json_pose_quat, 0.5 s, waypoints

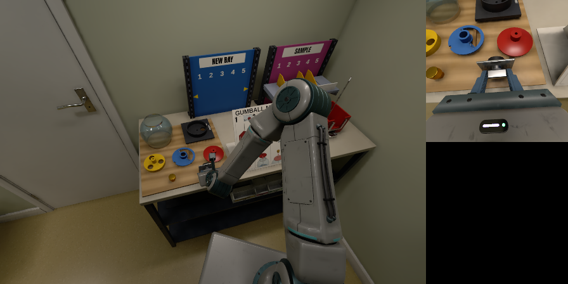R 433 314 44, 60 37 -70, 53 -85 0, 43. Base. Head 15 49. Camera -1 171 766, 64 18 -75, 27 -96 0
{"arm": {"position": [0.433, 0.314, 0.044], "rotation": [0.105, -0.888, -0.253, -0.370], "gripper": 0.043}, "base": [0.000, 0.000, 0.000], "head": [0.270, 0.851]}

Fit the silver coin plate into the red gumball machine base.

{"arm": {"position": [0.432, 0.313, 0.060], "gripper": 0.034}, "head": [0.269, 0.851]}
